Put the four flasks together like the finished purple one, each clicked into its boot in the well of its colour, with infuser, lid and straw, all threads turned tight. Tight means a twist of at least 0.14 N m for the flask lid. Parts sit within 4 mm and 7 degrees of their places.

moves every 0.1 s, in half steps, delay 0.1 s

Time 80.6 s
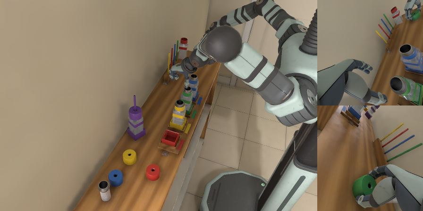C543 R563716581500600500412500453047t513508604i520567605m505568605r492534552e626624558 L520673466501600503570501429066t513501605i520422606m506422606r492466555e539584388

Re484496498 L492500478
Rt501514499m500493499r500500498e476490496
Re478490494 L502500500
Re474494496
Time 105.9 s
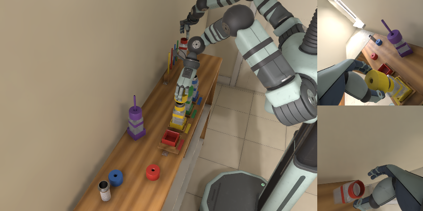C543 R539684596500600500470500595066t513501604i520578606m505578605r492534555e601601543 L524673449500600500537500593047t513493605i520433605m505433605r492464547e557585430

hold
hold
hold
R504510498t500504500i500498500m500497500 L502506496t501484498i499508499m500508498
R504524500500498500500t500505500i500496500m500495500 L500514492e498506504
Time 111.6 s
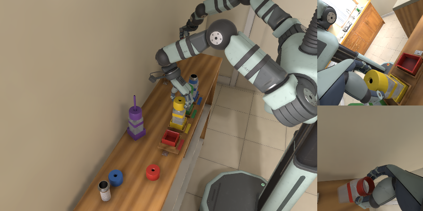C543 R539693596500600500469500595053t513507604i520572606m505572605r492534556e599606544 L523684448500600500417500556046t512493604i520434605m505433605r492464547e547595427

hold
R502496496 L504498494
Lt501484499i500508500m500508498
hold
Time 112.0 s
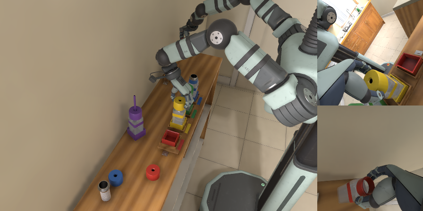C543 R539693596500600500469500595053t513507604i520572606m505572605r492534556e599606544 L524684448500600500417500555046t512493604i520434605m505433605r492464547e547595427

hold
Lt501489500i499505500m500505499
Lt500497500i500501500m500501500
L502496496t499500500i500499500m500499500
L502496496500498500500t500501500
L502496496500482500500i500499500m500499500
L502498498500458500500t500501500i500499500m500499500
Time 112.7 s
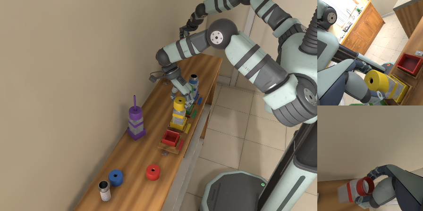C543 R539693596500600500469500595053t513507604i520572606m505572605r492534556e599606544 L524683448500600500416500554050t512495604i520432606m505432605r492464547e546594426

R502496496 L500500496500426500500t500504500i500496500m500496500
L500500496502404500500t500506500i499490499m500492500r500501503
L502498496502394500500t500504500i500492499r500501504
L504498498502390498500t500501500r500501504
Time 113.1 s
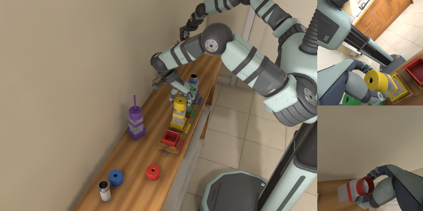C543 R539693595500600500469500595053t513507604i520572606m505572605r492534556e599606544 L523683448500600500400500498061t512499604i520426606m505426605r492465549e539591410

L502498500502390500500r500501505
L502498500502388500500r500501504
L502498498502392500500
L500498498502392500500r500500502
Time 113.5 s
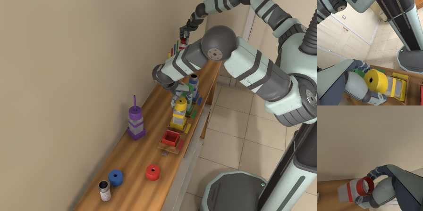C543 R540693595500600500469500595053t513507604i520572606m505572605r492534556e599606544 L524683449500600499434500425063t512499604i520423605m505423605r492466554e539584394

L498500498502390500500r500500501e518472452
L498500500502390500500
L500498500502390500500
L500498498500392500500
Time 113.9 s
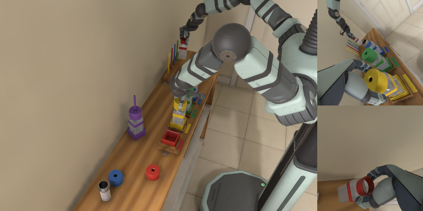C543 R539693595500600500469500595053t513507604i520572606m505572605r492534556e599606544 L524683448501600500510500401063t512499604i520423605m505423605r492466555e545577388

L500498498500400500500e530476548
L500498500502404502500e518490548
L500500498502408502500e508504554
L500500496500410500500e504514566
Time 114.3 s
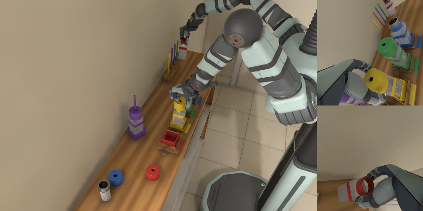C543 R540693596500600500469500595053t513507604i520572606m505572605r492534556e599606544 L524683448500600500575500434063t512499604i520423605m505423605r492466555e550574398

L498500496500410500500e504522578
L498498498500402500500e518522592
L500498498502392500500e520528594
L502498498500388502500
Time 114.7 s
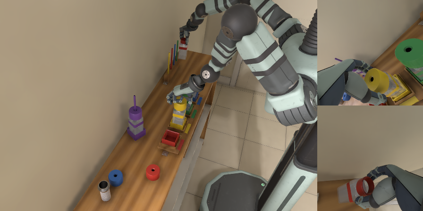C543 R539693595500600500469500595053t513507604i520572606m505572605r492534556e599606544 L523683448501600500600499497063t512499604i520423605m505423605r492466555e553578416

L502500496500388502500
L502500494502390500500
L502500494502390500500
L502500494500388500500
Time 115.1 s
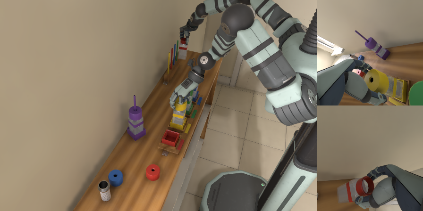C543 R540693596500600500469500595053t513507604i520572606m505572605r492534556e599606544 L523683448500600500569500572063t512499604i520423605m505423605r492466555e554586428

L502500496500400500500e506544542
L502498498500442500500
L504496498500482500500
L504498496
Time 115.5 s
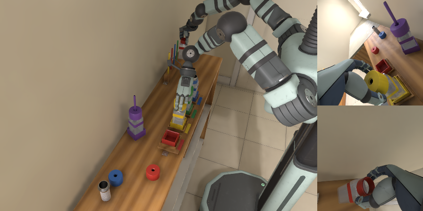C543 R539693596500600500469500595053t513507604i520572606m505572605r492534556e599606544 L523683448500600499518501598063t512499604i520423605m505423605r492466555e555592434

hold
Lt501498500i500503500m500502500
Lt501495500i500506500m500505500
Li500506500m500505500
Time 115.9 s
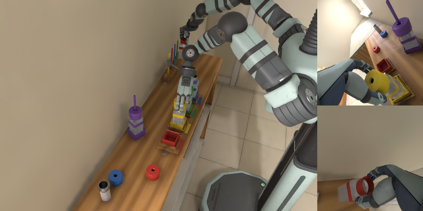C543 R540693595500600500469500595053t513507604i520572606m505572605r492534556e599606544 L524683448500600500518501598061t512498604i520425605m505424605r492466555e555592434

Lt500495500i500506500m500505500
Lt500495500i500506500m500505500
Lt500495500i500506500m500505500
Lt499500500i500502500m500505500
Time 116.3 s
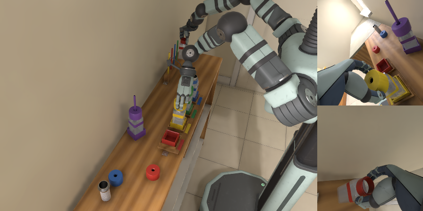C543 R540693595500600500469500595053t513507604i520572606m505572605r492534556e599606544 L524683448500600499518501598049t513493604i520432605m505431605r492466555e555592434

Lt500499500m500500501
Lt501486499i499506500m500504499r500500499
Lt502475497i499511499m500509498r500500497
L502500496502504500500t502469494i498514498m500513496
L500500496502524500500t502471494
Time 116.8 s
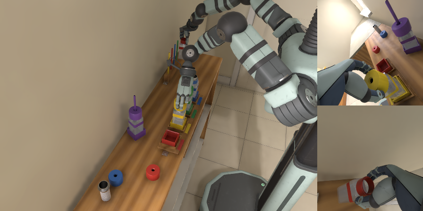C543 R540693596500600500469500595053t513507604i520572606m505572605r492534556e599606544 L524683448500600500519501598046t513491605i520433605m505432605r492466553e554592433

L498502496502552498500t502470493i498517497m500515496r500500498
L498502496500584498500r500500498
L500502496500606500500i499516497r500500498e498464464
L500502496500616500500
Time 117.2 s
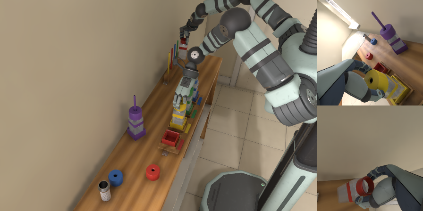C543 R540693596500600500469500595053t513507604i520572606m505572605r492534556e599606544 L523683448501600500562499579045t513491605i520434605m505433605r492466551e556584428

L498502498500616500500t501470493r500500498
L500502498500618500500e482468432
L502502498500616500500
L500502498500608500500r500499498e476478414
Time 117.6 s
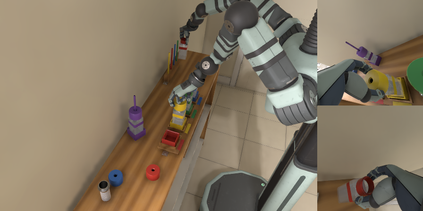C543 R540693595500600500469500595053t513507604i520572606m505572605r492534556e599606544 L523683448501600500600499503045t513491605i521434605m505433605r492466549e552577412

L500500496500598500500e494476428
L500500496500594502500e498480438
L500500498500590502500e482498436
L498498498500592500500r500499499
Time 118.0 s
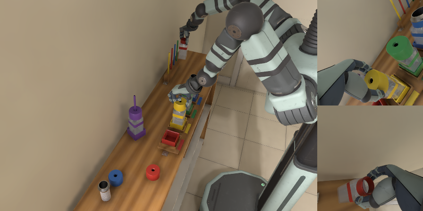C543 R540693595500600500469500595053t513507604i520572606m505572605r492534556e599606544 L523683448500600499576499435045t513491605i521434605m506433605r492465547e551573398

L498500496500600500500
L498500494500610500500
L500500496498614500500
L502500498498618500500
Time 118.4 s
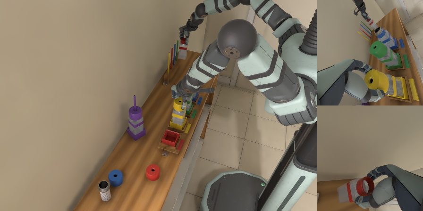C543 R539693595500600500469500595053t513507604i520572606m505572605r492534556e599606544 L523683449500600500511500401045t513491605i521434605m506433605r492464546e542580386

L502502498498620500500
L502502496498618500500
L502500494498602500500
L502500494498584500500
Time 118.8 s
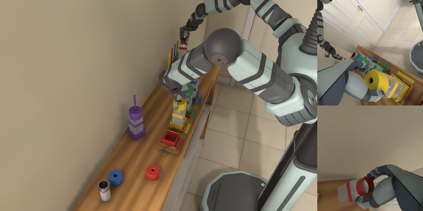C543 R540693596500600500469500595053t513507604i520572606m505572605r492534556e599606544 L524683449500600500431500428045t513491605i521434605m506433605r492464546e538587396

L502500494498564502500
L500500496500544502500
L500500496500534502500
L500500496500532500500
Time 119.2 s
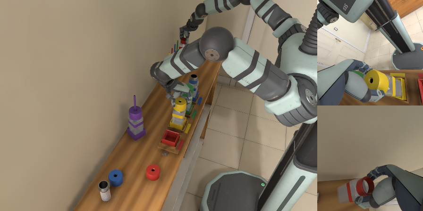C543 R540693596500600500469500595053t513507604i520572606m505572605r492534556e599606544 L524684449500600500407500464045t513491605i521434605m506433605r492464546e537590404

L502500496498532500500
L502500498498532502500
L502500498500532502500
L500500496500532502500
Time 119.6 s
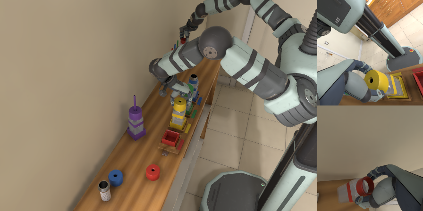C543 R539693595500600500469500595053t513507604i520572606m505572605r492534556e599606544 L524684448500600500401500488045t513491605i521434605m506433605r492464546e538592410

L500500496500532500500
L500500496500532500500
L500500496500532502500
L502500496500534502500
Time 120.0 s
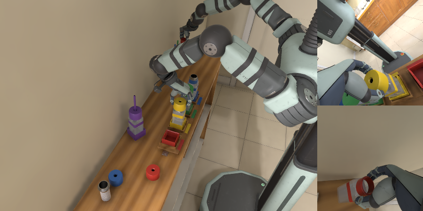C543 R540693595500600500469500595053t513507604i520572606m505572605r492534556e599606544 L523684448500600500401500512045t513491605i521434605m506433605r492464546e540593416

L502500498500532502500
L502500498500532500500
L500500496500538500500
L500500496500542502500
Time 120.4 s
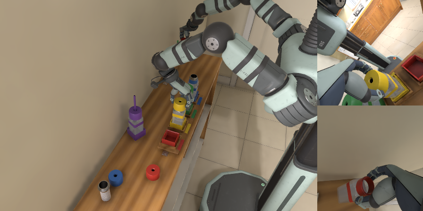C543 R540693596500600500469500595053t513507604i520572606m505572605r492534556e599606544 L524684448500600500407500536045t513491605i521434605m506433605r492464546e543594422

L502500496500534502500
L502500498500520500500
L500500498500510500500
hold
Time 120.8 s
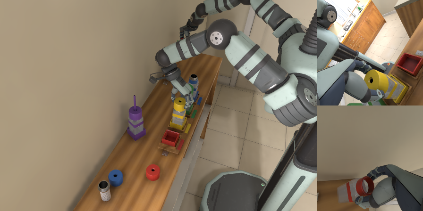C543 R540693596500600500469500595053t513507604i520572606m505572605r492534556e599606544 L524684448500600500417500555045t513491605i521434605m506433605r492464546e546595427

hold
hold
Lt502475495i498512498m499511497
L502498496t500490499i499505499m500504499
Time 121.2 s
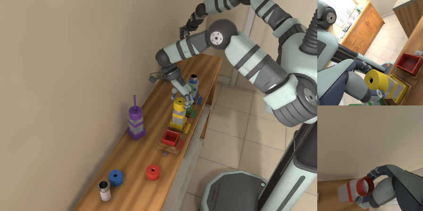C543 R540693595500600500469500595053t513507604i520572606m505572605r492534556e599606544 L524684448500600500417500556045t513491605i520434605m505433605r492464546e546595427

L502496496t500501500i501500500m501500500
L500496496502498502500i501500500m501500500
L502496498502480502500i500499500m500499500
L502494498500458500500t500499500
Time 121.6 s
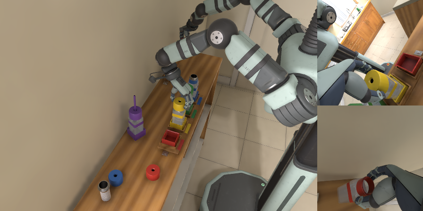C543 R540693596500600500469500595053t513507604i520572606m505572605r492534556e599606544 L523683448499600501414499550049t513494604i521432605m506431605r492464546e546594426

L502496496502430500500t500502500i499497500m500497500
L502500496502404500500t500505500i500493500m500494500r500501502
L502500498502392500500t500507500i499490500m500490500r500501504
L502498500502390500500t500504500i500493500m500493500r500501504
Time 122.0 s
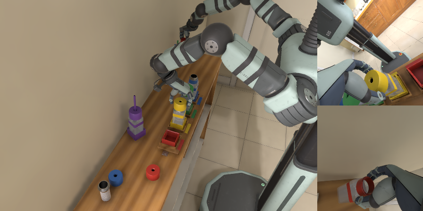C543 R539693595500600500469500595053t513507604i520572606m505572605r492534556e599606544 L523683448499600500401499488060t512498605i520425605m506425605r492465548e539591410

L502496500502390500500t500501500i500498500m500498500r500501505
L502498500502392498500r500501505
L502498498502392498500
L500498498502390500500e514472436
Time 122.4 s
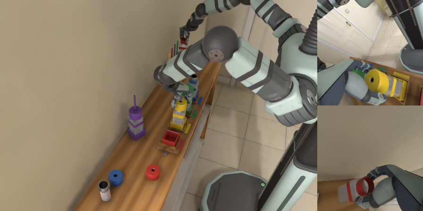C543 R540693595500600500469500595053t513507604i520572606m505572605r492534556e599606544 L524683449500600499441499419064t512499605i520423605m506422605r492466554e539584394

L500498498502392502500r500500501
L500498498502390500500
L500498500502390500500
L498500500500394500500
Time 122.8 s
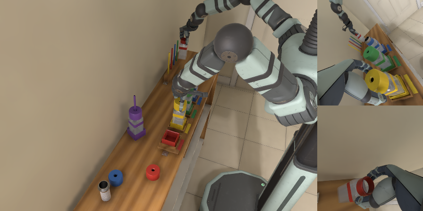C543 R540693595500600500469500595053t513507604i520572606m505572605r492534556e599606544 L524683448501600499518499402064t512499605i520423605m506423605r492466555e544577387

L498500500500396500500e532472556
L500500498502402500500e520486554
L500498498502404500500e508502556
L500500496500408500500e500516564
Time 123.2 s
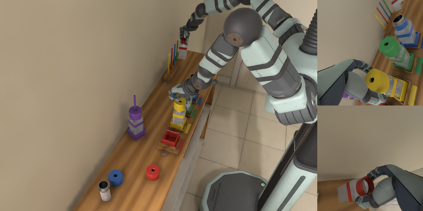C543 R540693596500600500469500595053t513507604i520572606m505572605r492534556e599606544 L523683448501600499580498440064t512499605i520423605m506423605r492466555e549574398

L500500496500406500500e506522580
L498498498500398500500
L500498498500392500500e530522598
L502498498500390502500
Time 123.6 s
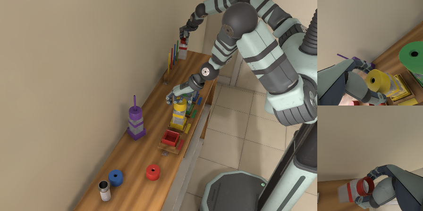C543 R539693596500600500469500595053t513507604i520572606m505572605r492534556e599606544 L523683448502600500600498509064t512499605i520423605m506423605r492466555e554577416

L502500496500388502500
L500500494502390500500
L502500494502390500500
L502500496500390500500
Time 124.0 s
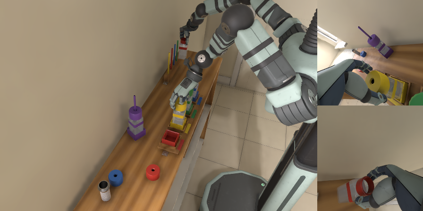C543 R540693595500600500469500595053t513507604i520572606m505572605r492534556e599606544 L523683448501600501560499580064t512499605i520423605m506423605r492466555e554586428

L504500498500408500500
L504498498500450500500
hold
hold
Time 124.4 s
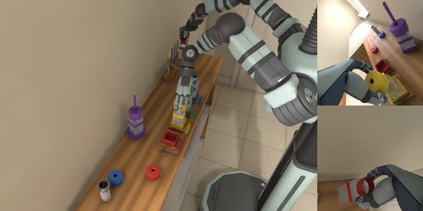C543 R539693596500600500469500595053t513507604i520572606m505572605r492534556e599606544 L523683448500600500521500598064t512499605i520423605m506423605r492466555e553592432

hold
Lt500497500i499503500m500503500
Lt500495500i499505500m500505500
Li500505500m500505500
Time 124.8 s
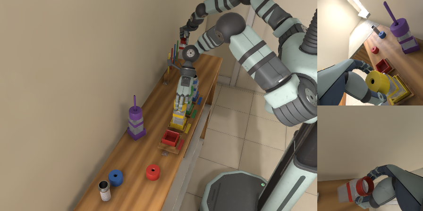C543 R540693596500600500469500595053t513507604i520572606m505572605r492534556e599606544 L523683448500600500522500598059t512497605i520426605m506425605r492466555e553592432

Lt500495500i500505500m500505500
Lt500495500i500505500m500505500
Li500505500m500505500
L502500496t500501500i500505500m500505500
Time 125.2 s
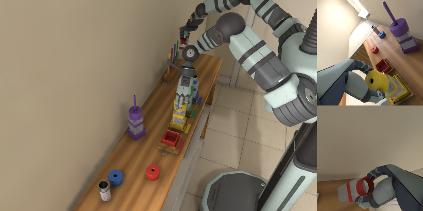C543 R540693595500600500469500595053t513507604i520572606m505572605r492534556e599606544 L523683448500600500522500598049t513493605i520431605m506431605r492466555e553592432

Lt500497500i500501500m500501500
Lt501484499i499505500m500505499r500500499
Lt502473496i499510499m499509498r500500497
L502500496500508500500t502470494i499513498m499513497
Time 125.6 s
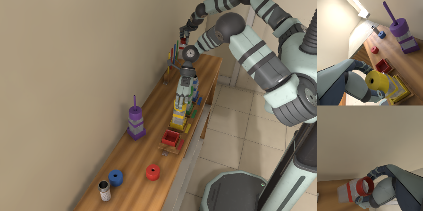C543 R540693596500600500469500595053t513507604i520572606m505572605r492534556e599606544 L523683448500600500522500598046t513491605i520433605m505432605r492466554e553592432

L502502496500530500500i499514498
L502502496500548500500t501470493i499516497m500516496r500500498
L502502496500554500500r500500498
L502502496500556500500m500515496r500500498
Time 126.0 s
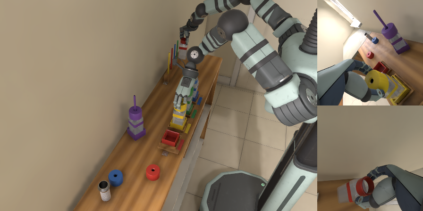C543 R540693596500600500469500595053t513507604i520572606m505572605r492534556e599606544 L523683448500600500549500587045t515491605i520433605m505433605r492466551e554588430

L500502496500558500500
L500502496500550500500t497470492r500500498
L502502496500536500500
L502502496500526500500
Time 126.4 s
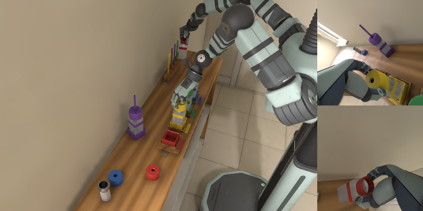C543 R540693595500600500469500595053t513507604i520572606m505572605r492534556e599606544 L523683448501600500576499565045t517491604i520433605m504434605r492466549e556583427

L502500496500522500500t494470493m501513497r500499499
L502500498500500500500
L500500498
Lt491469493r500499499
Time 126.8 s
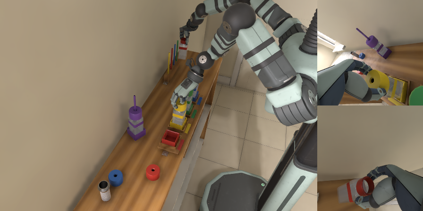C543 R540693595500600500469500595053t513507604i520572606m505572605r492534556e599606544 L523683448501600500578499562045t517491604i519433605m505434605r492465548e556583426

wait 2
Rt500501500i500501500 Lt494471494i500514498r500499499
Rt500504500i500497500m500496500 L502498496t495486498i500507499m500506499
Rt500505500i500496500m500495500 Lt500500499i499500500m500500501r500501500
Rt500505500m500495500 L502496496t500501500i500499500m500499500r500501501
Rt500504500i500496500m500495500 Li500499500
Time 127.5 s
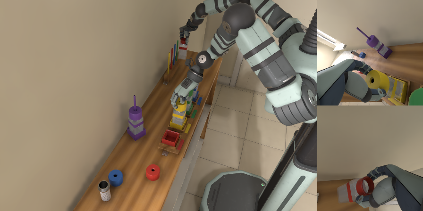C543 R539693595500600500469500595046t513510604i520569606m505568606r492534556e599606544 L523683448501600500578499562048t518493604i519432605m505433606r492465547e556583426

Rt500504500i500495500m500495500 L502496498t499500500i500499500m500499499
Rt500504500i500495500m500494500 L502492498t499500500i500498500m500498500
Rt500504500i500495500m500494500 L502478498t498504500i500495500m500494500r500500501
Rt500501500i500499500m500499500 L498462494t496507500i500492500m500492500r500501504
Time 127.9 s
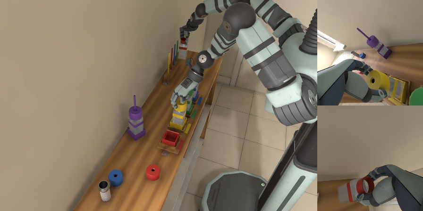C543 R540693596500600500469500595038t513513605i520564606m505563606r492534556e599606544 L523682448501600500579499562051t517494604i519430605m505431605r492465548e557581425

Rt501511498i500495499m500496498r500500498 L488458484500506500500t496507500i500491500m501491500r500501505
Rt501522495i499491498m500491496 L476464470500514500500t497504500i501495500r500501505
Rt502528492i499487497m499487495r500500497 L452480446500522500500r500500504
L434498426500530500500t499500500m500499500
